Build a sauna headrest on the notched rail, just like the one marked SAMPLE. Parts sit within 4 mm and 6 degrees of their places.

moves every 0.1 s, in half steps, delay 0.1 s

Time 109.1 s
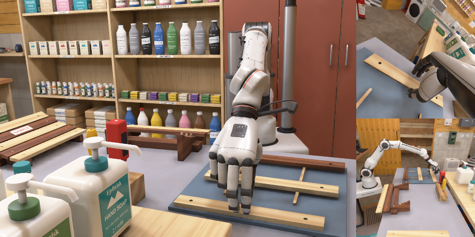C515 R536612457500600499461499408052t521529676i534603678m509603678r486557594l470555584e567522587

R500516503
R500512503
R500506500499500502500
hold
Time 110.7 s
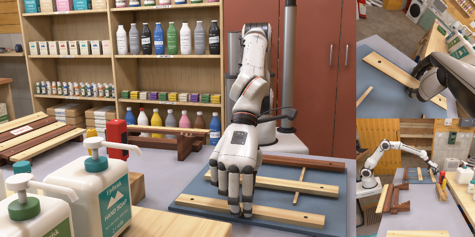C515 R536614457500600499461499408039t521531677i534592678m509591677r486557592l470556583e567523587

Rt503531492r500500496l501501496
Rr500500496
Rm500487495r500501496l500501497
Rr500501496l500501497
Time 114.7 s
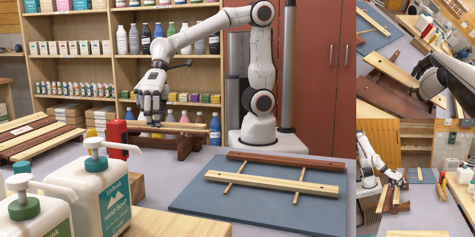C515 R477595588498600496467495406038t521532676i533592678m509591678r486560580l469560573e581503641

R487518525
R488520523
R494518515502502501500
R498516509
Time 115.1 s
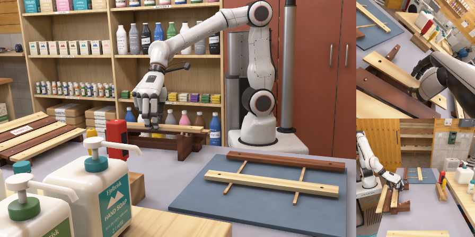C515 R474600592498600496467496406038t521532676i533592678m509591678r486560580l469560573e578503641

R502510504
R503508502
R503504502
R502504501
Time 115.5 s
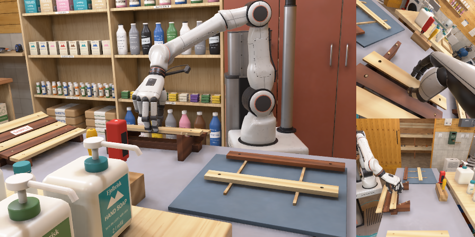C515 R475602593498600496467496406038t521532676i533592678m509591678r486560580l469560573e578503641

R500504500
R500504500
R501506498
R501506498
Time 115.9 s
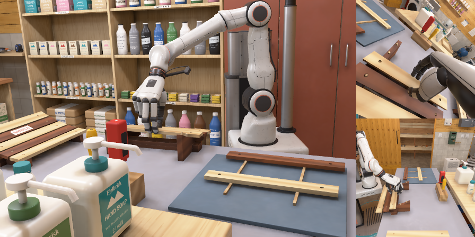C515 R475603593498600496467496406038t521532676i533592678m509591677r486560580l469560573e577503640

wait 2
Rt501523495i499490498m499490497r500501499
Rt500508499i500497499m500497499
Rt500499500i500501500m500501500r500499500
Rt500499500r500499500
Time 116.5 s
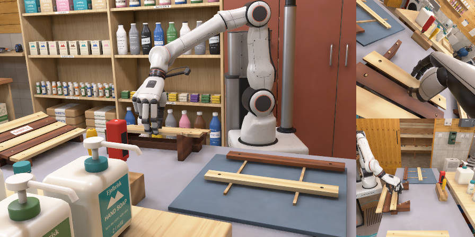C515 R475603593498600497467496406040t521531677i534593678m509593678r486560580l469560573e577503640

Rt500498500i500501500m500501500
Rt500498500i500502500m500502500
Rt500497500i500503500m500503500
Ri500504500m500503500r500500501l500499501
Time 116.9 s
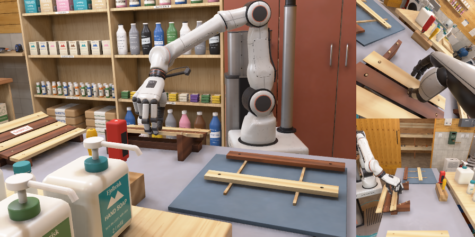C515 R475603593498600497467496406044t521530677i534595678m509594678r486559580l469560573e577503640

Rt500501500i500504500m500505500r500500505l501497504
Rt501504500i500503500r500499505l502496506
Ri500502500r500498509l500499505
Rl500500505
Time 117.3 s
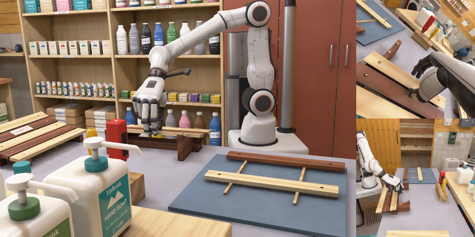C515 R475603593498600497467496406047t521531677i534599678m509600678r486558587l469556578e577503640

Rt500502500r500499506l501500505
Rl501499503
hold
hold
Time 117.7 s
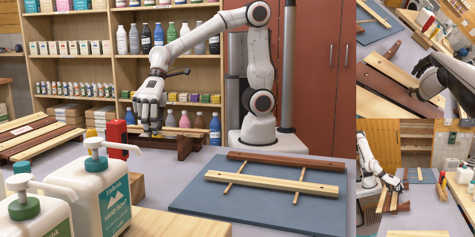C515 R475603593498600497467496406046t521532677i534600678m509600678r486557593l470556583e577503640

Rt500501500
R501502498
R502502497t500501500
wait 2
Rt501502500
hold
R505492496t501499500i500503500m500503500l500500501
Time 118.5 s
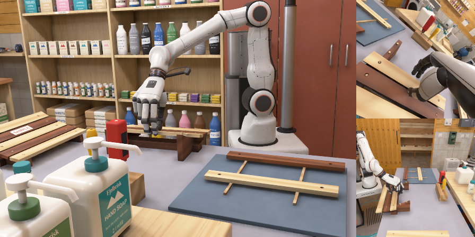C515 R475603593498600497467497406046t521532677i534600678m509600678r486557593l470556583e577503640

R510476493t501498500r500500501
R523462475
R539458447l501500501
R553460425
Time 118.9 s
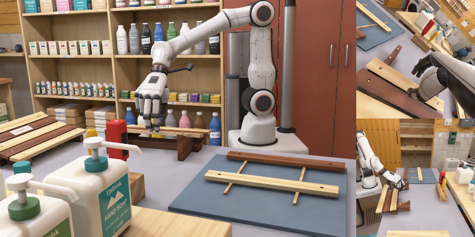C515 R480596586498600497467496406051t521530677i534603678m509603678r486557593l469556584e584503641

R559466419501502498500
R563468415
R563472417
R568474418498502499500
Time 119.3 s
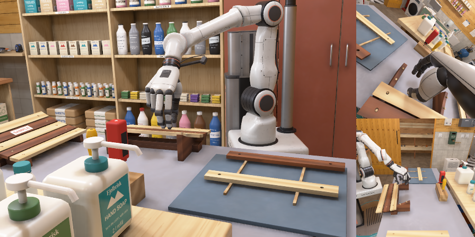C515 R493590569498600499466498406051t521530677i534603678m509603678r486557594l470556584e591504646

R572476419
R574478423
R579482426498500499500
R583486432498502499500
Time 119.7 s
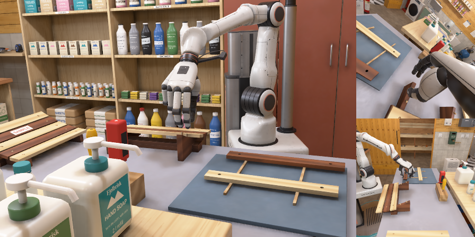C515 R509585552499600499464499407051t521530677i534603678m509603678r486557594l470556584e593505652

R587490435
R590498442498500499500
R595504448
R599510456500502497500
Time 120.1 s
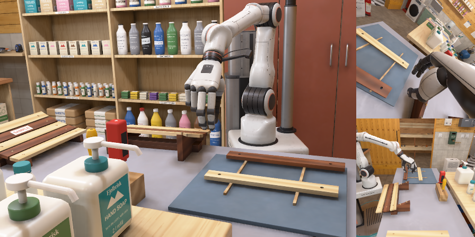C515 R529585539499600500463500407051t521530677i534603678m509603678r486557594l470556584e591505658

R600516469
R601524478
R602530483500500497500
R602532486
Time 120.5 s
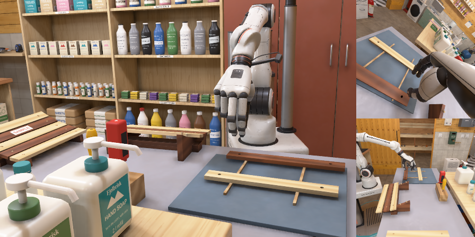C515 R551590533498600501462500408051t521530677i534603678m509603678r486557594l470556584e587506663

R601536488500502497500
R597542490
R590548489
R568546493501500496500
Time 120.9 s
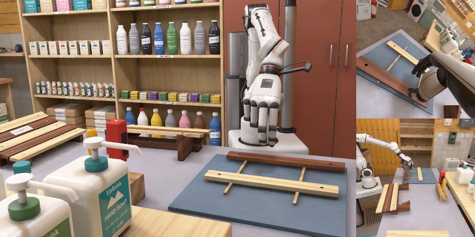C515 R572599530498600501461500408051t521530677i534603678m509603678r486557594l470556584e581505661

R541542495
R517528497
R506514499
hold
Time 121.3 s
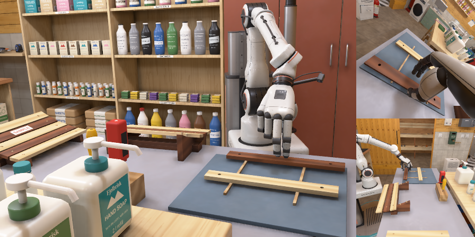C515 R578605529499600501461501408051t522530677i534603678m509603678r486557594l470556584e580505658

hold
hold
hold
R499498502
R496498502
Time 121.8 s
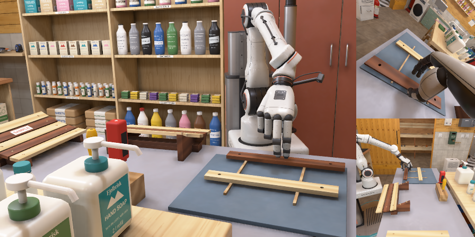C515 R578605530500600501461501408051t522530677i534603678m509603678r486557594l470556584e580505658

hold
hold
hold
R500514503
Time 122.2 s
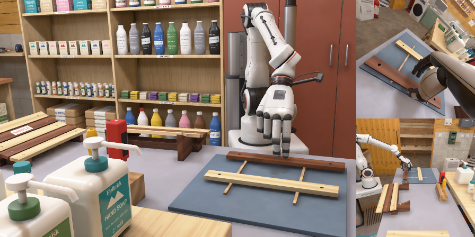C515 R577605530500600501461501408051t522530677i534603678m509603678r486557594l470556584e580505658

R501528506500502500500
R501532506
R500524503
R500518500
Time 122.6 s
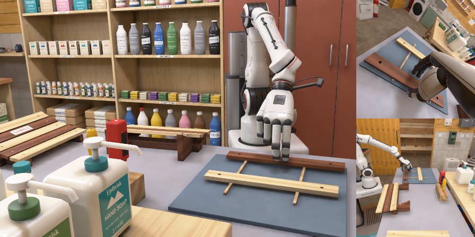C515 R578611531500600501460501408051t522530677i534603678m509603678r486557594l470556584e580504656

R500514500
R500508500
hold
hold
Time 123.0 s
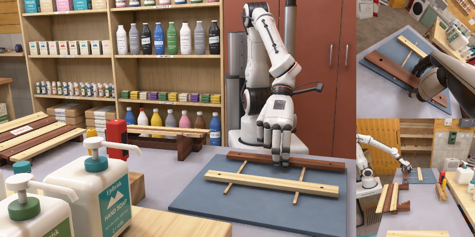C515 R578613530500600501460501408051t522530677i534603678m509603678r486557594l470556584e580504655

Rt500503500i500498500m500497500
Rt500506500i500496500m500495500
Ri500496500m500495500
Rt500505500i500496500m500495500
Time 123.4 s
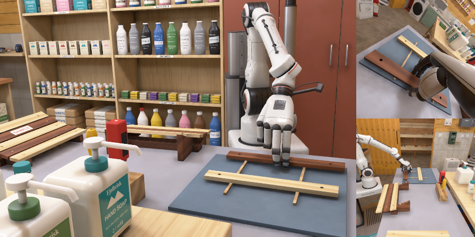C515 R578613530500600501460501408043t522535677i534599678m509599678r486557594l470556584e580504655

Rt500499500i500496500m499500500
Rt500501499i499500500m499499499
Rt500512497i499496499m500494498r500501498l500500499
Rt502523495i499491498m500489497r500500496l500500496
Rt502529492i499487497m500486495r500500496l501501496
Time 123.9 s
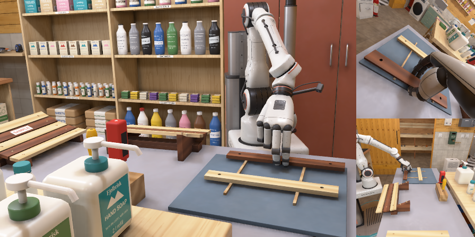C515 R578613530500600501460501408039t522537676i533597678m509597678r486557591l470556583e580504655

Rm499486495r500500496l501501496
Rt502528492i498486497m499485495r500500496l501501496
Rr500500496
Rr499501496l500501497
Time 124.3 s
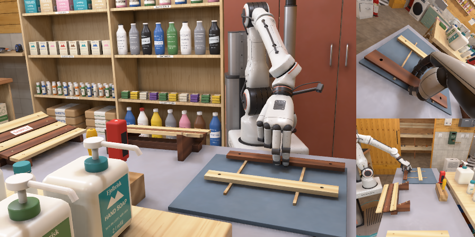C515 R578613530500600501460501408038t522537676i533597678m509597678r486557585l470557577e580504655

R499496502r499501496l500501497
R496478502
R489458502r500501497l500501497
R466440505
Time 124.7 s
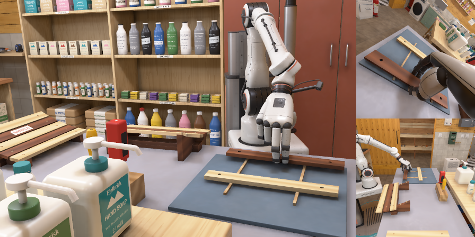C515 R576607531500600501460501408038t522537676i533597678m509597678r486558581l469559573e580505657

R443430510
R422430515r499502499l500501499
R411440516499498502500
R405448517
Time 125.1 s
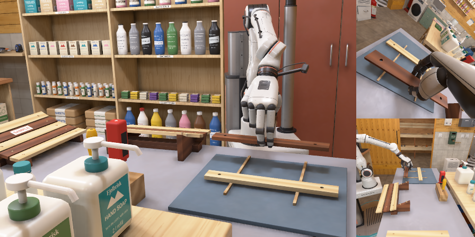C515 R559593534500600500461500408038t522537676i533597678m509597678r485560580l469560572e585506665

R400454521r500502499
R399462522500498503500
R398468527499498504500
R400478535
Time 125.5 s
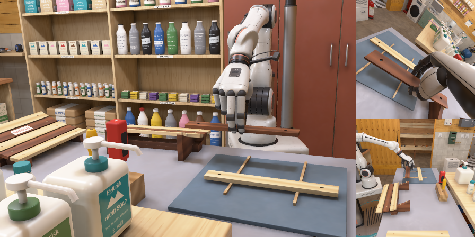C515 R540586538500600499462499407038t522537676i533597678m509597678r486561579l469560572e592507663

R398484541499498504500
R400492545
R403496548
R402502552500498503500
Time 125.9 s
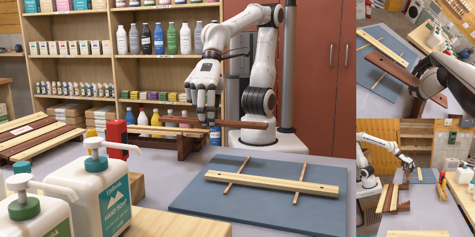C515 R515583549499600497464497407038t522537676i533597678m509597678r486561579l469560572e595506656

R405506554
R409510557499498504500
R410514558
R412516559500500503500
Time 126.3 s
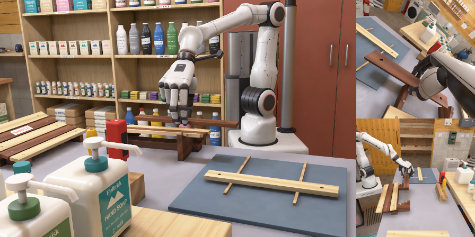C515 R495586562498600496465495406038t522537676i533597678m509597678r486561579l469560572e592504648

R412520562500498503500
R419520560
R424522556
R444518543500500500500
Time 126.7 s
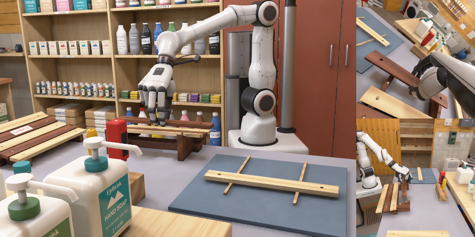C515 R477590574498600495466494406038t522537676i533597678m509596678r486561579l469560572e582503641

R464512528
R484504515500500503500
hold
hold
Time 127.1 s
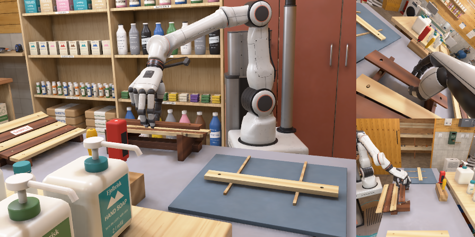C515 R474591577497600494466493406038t522537676i533597678m509596678r486561579l469560572e578503640

R501498498502500501500
R500502500
R493510512501500498500
R487520525
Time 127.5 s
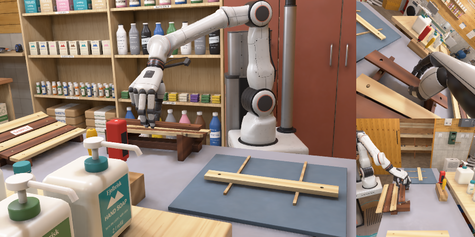C515 R474592578497600495466494406038t522537676i533597678m509596678r486561579l469560572e577503640

R484526528501498498500
R489528522
R496522512
R501510506
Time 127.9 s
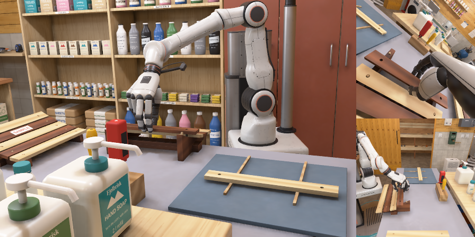C515 R471598583498600495467495406038t522537676i533597678m509596678r486561579l469560572e573503639

R503504502500500500500
R503504502
R503504500
R501504498
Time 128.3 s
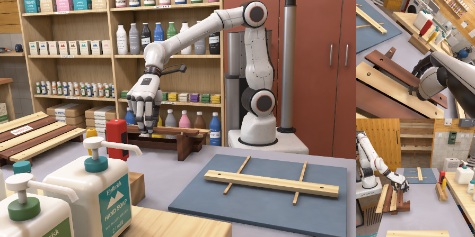C515 R471599583499600495467495406038t522537676i533597678m509597678r486561579l469560572e573503639

R500504497
R500504497
hold
hold
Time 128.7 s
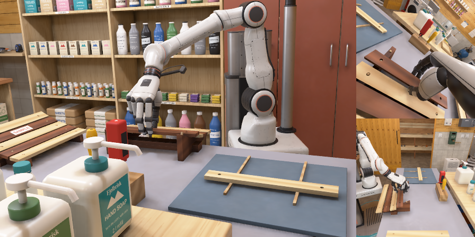C515 R471600583499600495467495406038t522537676i533597678m509596678r486561579l469560572e573503639

Rt501514497i500493499m500493498
Rt501500500i500499500m500499500
Rt500499500i500501500m500501500
Rt500499500i500502500m500502500
Rt500499500i500502500m500502500
Ri500502500m500502500
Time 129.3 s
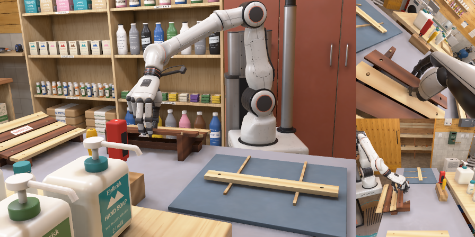C515 R471600582499600495467495406043t522534677i533599678m509599678r486561579l469560572e573503639

hold
Rt500499500
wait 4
R504498501
hold
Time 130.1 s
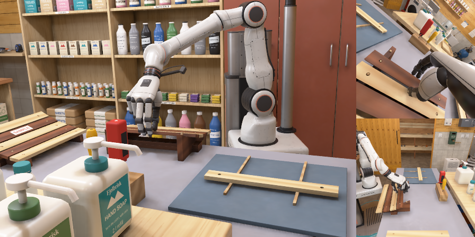C515 R471600583499600495467495406045t522533677i533600678m509600678r486561579l469560572e573503639

Rr501499502l500499502
R501500498r501497509l500497507
Rr500498506l500498505
R503496500t500498500i500502500m500502500r500496506l501498507
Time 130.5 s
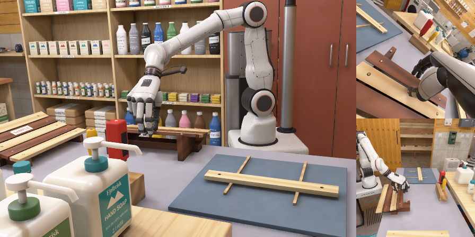C515 R471600582499600495467495406045t522533677i533600678m509600678r487559586l468557578e573503639

R508482499t500496500i500503500m500503500r500497505l501500504
R519466491m500503500
R538460468r499500503l501500502
R558462445501502498500r499501502
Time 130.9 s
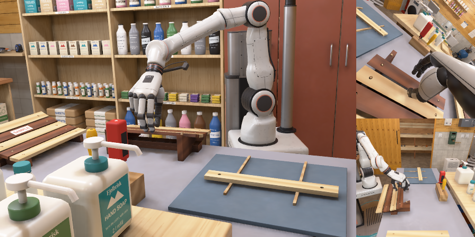C515 R477593578499600495467495406052t522529677i533603678m509603678r486556592l470557583e578503640

R568466431l500499502
R570468425503502500500r500501502
R571472423l501499501
R573474422
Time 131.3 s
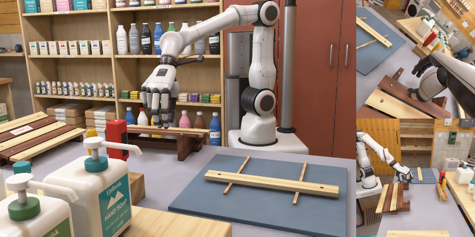C515 R493587561499600498465498406052t522529677i533603678m509603678r486557594l470556584e587503644

R571478423498502499500
R573480422
R573484422
R571488423500500500500
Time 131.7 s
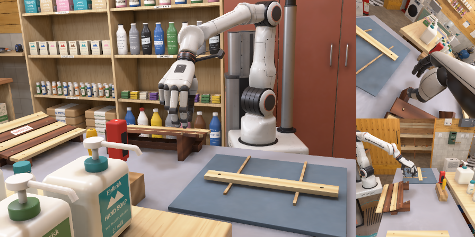C515 R506584547499600498464498407052t522529677i533603678m509603678r486557594l470555584e589504649

R575492419
R574498420498502499500
R573504422
R573508422500502497500
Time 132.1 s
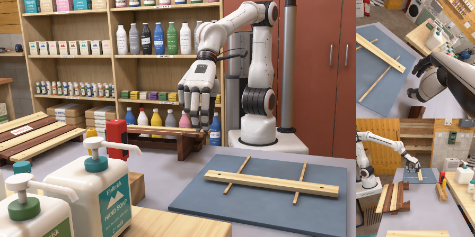C515 R522583529499600500463499407052t522529677i533603678m509603678r486557594l470555584e585503648

R573516422
R573524425
R573530425498502499500
R569534427
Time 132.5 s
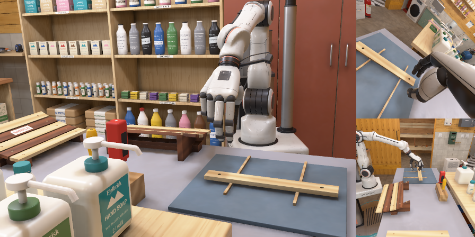C515 R538588512499600501462501408052t522529677i533603678m509603678r486557594l470555584e580503639

R565538429500502497500
R565544431
R562548436
R554550443498500499500
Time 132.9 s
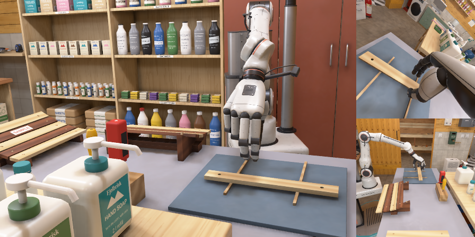C515 R553597497500600502461502408053t522529677i533603678m509603678r486557594l470555584e578504625

R532546464
R516538482
R504520495
hold
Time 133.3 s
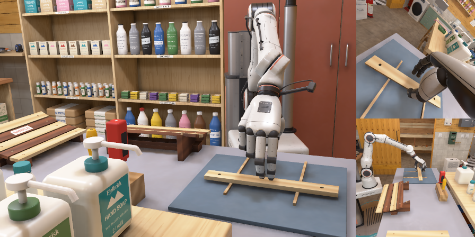C515 R558605491500600502461502408053t522529677i533603678m509603678r486557594l470555584e578506619

hold
hold
R500500503
hold
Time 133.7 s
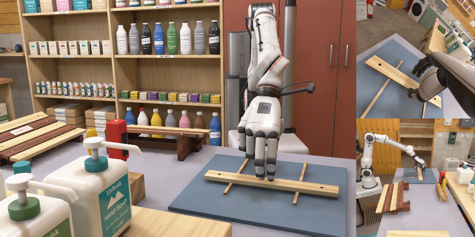C515 R558605491500600501461501408053t522529677i533603678m509603678r486557594l470555584e578506619

R498506503
R496518505
R496528505500502500500
R500526503
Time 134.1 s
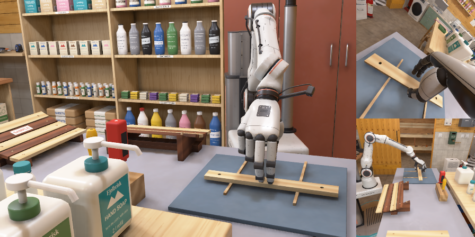C515 R557609491500600502460501408053t522529677i533603678m509603678r486557594l470555584e578506618

R500522503
R499516502498500499500
R499510502
hold
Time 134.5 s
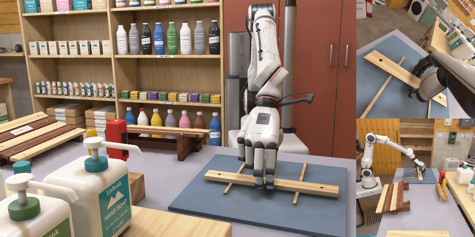C515 R557613491501600501460501408053t522529677i533603678m509603678r486557594l470555584e578507617

hold
Rt500503500i500496500m500497500
Rt500505500i500494500m500495500
Rt500505500i500494500m500495500
Rt499505500i500494500m500495500
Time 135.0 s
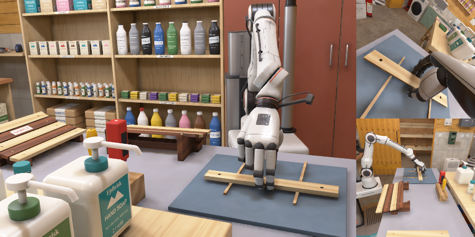C515 R557613491501600501460501408043t522534677i533598678m509599678r486557594l470555584e578507617

Rt499504500i500497500m500495500
Rt500501500m500499500
Rt501511497i499494498m500496498r500501498l500500499
Rt502522494i499488497m500491496r500500496l500500496
Rt503530492i498485496m499487495r500500496l501500496
